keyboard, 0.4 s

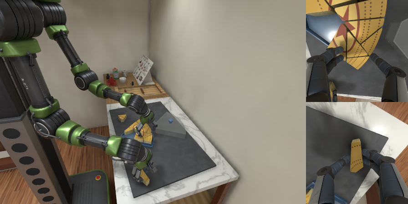R -21 660 446, 0 100 0, -69 0 -72, 26, tips 0 -23 146, 12 19 147, -12 20 147. L -14 634 712, -2 100 -1, 92 3 39, 64, tips 0 41 145, 12 -40 147, -12 -40 146. Base. Camera 1585, 2 50 87, 100 -4 0

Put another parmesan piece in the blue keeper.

R> x17 thumb 0 8 -4 index 0 -6 -3 middle 0 -6 -3 L> a17 r22 w18 k2 q24 l3
